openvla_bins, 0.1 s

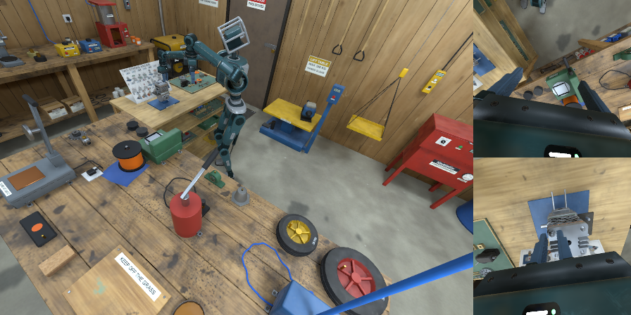R -631 -692 1755, -12 72 69, -51 55 -66, 19. L -282 -510 1249, -12 71 69, 25 70 -67, 110. Base. Camera 1887, 12 -71 -69

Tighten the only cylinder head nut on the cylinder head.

127 131 131 128 125 125 45 128 128 128 128 128 128 255 128 128 128
